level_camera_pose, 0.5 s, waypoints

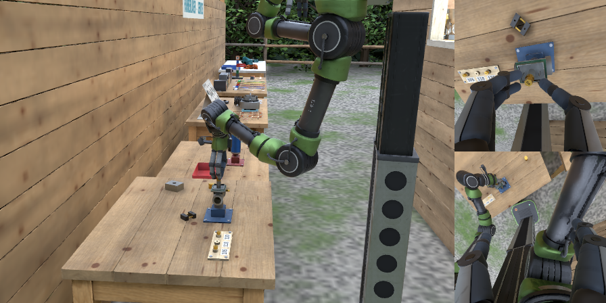R 248 -37 1785, -4 100 -1, 48 3 87, 126, tips 0 -75 146, 12 74 147, -12 74 147. L -24 531 1620, -4 99 -13, 33 14 93, 28, tips 0 23 145, 12 -21 147, -12 -22 147. Base. Camera 1544, 0 27 96, 100 -1 0
R562491696496600499548503587126t500500500i500500500m500500500 L494633655496599487533514593028t500500500i500500500m500500500 B500500500

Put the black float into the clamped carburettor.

L488630654496599487533514593065t500518500i500481500m500481500
